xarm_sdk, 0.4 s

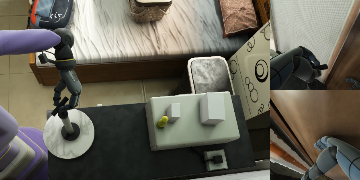R 400 -137 82, 29 69 -67, 76 -59 -28, 83, tips 17 -11 104, 26 92 107, 7 92 107. L 356 327 463, 6 -77 -63, -100 -7 -1, 9, tips 17 -27 105, 26 -51 106, 7 -52 106. Camera 604 204 1371, -10 33 -94, 78 61 13
right.set_servo_cartesian([400.4, -137.0, 81.8, -157.3, -43.7, 36.1])
right.set_gripper_position(850)
right.move_thumb(16.7, -10.8, 104.2)
right.move_index(26.3, 91.7, 106.6)
right.move_middle(7.2, 91.7, 106.6)
left.set_servo_cartesian([356.0, 326.8, 462.5, -179.1, -50.7, -86.9])
left.set_gripper_position(94)
left.move_thumb(17.4, -26.7, 105.2)
left.move_index(26.3, -51.5, 106.0)
left.move_middle(7.2, -51.5, 106.0)

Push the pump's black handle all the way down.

right.set_servo_cartesian([401.0, -136.3, 81.8, -157.3, -43.7, 36.1])
left.set_servo_cartesian([356.7, 327.2, 460.5, -179.3, -50.5, -86.7])
left.set_gripper_position(446)
left.move_thumb(16.7, -6.7, 105.3)
left.move_index(26.3, -73.6, 106.1)
left.move_middle(7.2, -69.6, 107.1)
